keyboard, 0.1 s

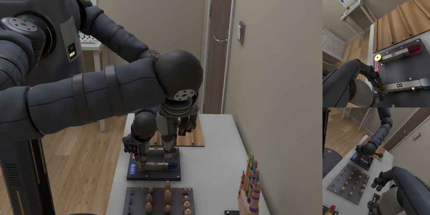R 17 366 550, 0 100 0, 6 0 100, 30, tips 15 25 124, 24 69 126, 6 70 126, -10 40 66, -22 39 59. L -66 652 901, 0 100 0, 35 0 -93, 17, tips 16 -30 124, 23 -64 126, 6 -62 125, -10 -43 56, -22 -42 51. Camera 699, 0 45 89, 100 0 0

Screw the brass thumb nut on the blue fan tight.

L> q5 z2 thumb 0 2 0 index 0 -2 0 middle 0 -2 0
